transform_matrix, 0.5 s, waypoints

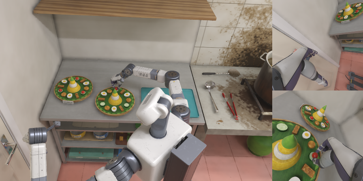R 700 -323 57, 0 0 -100, 91 42 0, 10, tips 15 29 125, 15 63 126, 6 44 70, -10 41 62, -21 40 56. L 491 386 245, 0 0 -100, -100 0 0, 96, tips 15 12 123, 21 -106 124, 4 -106 125, -13 -107 122, -28 -104 102. Base. Camera -299 550 1268, 49 -54 -68, -72 -70 4
right matrix: -0.422 0.907 -0.003 0.700 0.907 0.422 -0.001 -0.323 0.001 -0.003 -1.000 0.057; gripper: 0.010; thumb: 0.015 0.029 0.125; index: 0.015 0.063 0.126; middle: 0.006 0.044 0.070; ring: -0.010 0.041 0.062; little: -0.021 0.040 0.056
left matrix: 0.001 -1.000 0.000 0.491 -1.000 -0.001 0.000 0.386 0.000 0.000 -1.000 0.245; gripper: 0.096; thumb: 0.015 0.012 0.123; index: 0.021 -0.106 0.124; middle: 0.004 -0.106 0.125; ring: -0.013 -0.107 0.122; little: -0.028 -0.104 0.102
base: 0.000 0.000 0.000

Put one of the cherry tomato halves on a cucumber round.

right matrix: -0.422 0.907 -0.002 0.700 0.907 0.422 -0.001 -0.324 0.000 -0.003 -1.000 0.044; gripper: 0.000; thumb: 0.015 0.034 0.124; index: 0.015 0.059 0.124; ring: -0.010 0.040 0.062
left matrix: 0.001 -1.000 0.000 0.492 -1.000 -0.001 0.000 0.386 0.000 0.000 -1.000 0.245
